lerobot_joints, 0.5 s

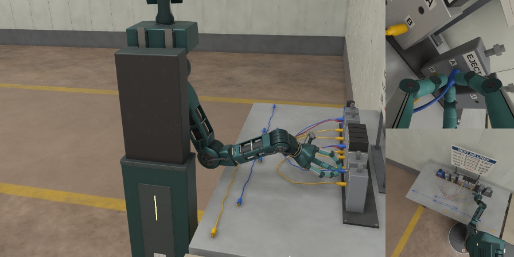R joints 95 18 100 38 -80 41, 105 -583 99, 0 -91 -41, -87 -20 45, 11, tips 0 -13 153, 15 8 153, -10 6 153. Torso joints 663. Base. Camera -1319 -496 874, 87 27 -40, 28 -96 -4
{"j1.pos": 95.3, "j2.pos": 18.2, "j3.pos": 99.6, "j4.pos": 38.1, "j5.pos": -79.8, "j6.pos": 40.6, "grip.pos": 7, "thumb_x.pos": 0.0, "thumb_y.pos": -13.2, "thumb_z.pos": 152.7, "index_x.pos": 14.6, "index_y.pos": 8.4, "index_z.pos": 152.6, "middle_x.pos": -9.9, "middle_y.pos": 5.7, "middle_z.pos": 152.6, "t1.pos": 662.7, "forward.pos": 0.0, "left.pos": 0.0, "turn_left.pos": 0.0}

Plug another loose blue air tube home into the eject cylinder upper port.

{"j1.pos": 95.3, "j2.pos": 18.5, "j3.pos": 99.2, "j4.pos": 38.1, "j5.pos": -79.7, "j6.pos": 40.5, "grip.pos": 7, "thumb_x.pos": 0.0, "thumb_y.pos": 7.7, "thumb_z.pos": 140.3, "index_x.pos": -12.7, "index_y.pos": -7.1, "index_z.pos": 134.3, "middle_x.pos": 15.6, "middle_y.pos": -8.6, "middle_z.pos": 133.1, "t1.pos": 662.7, "forward.pos": 0.0, "left.pos": 0.0, "turn_left.pos": 0.0}
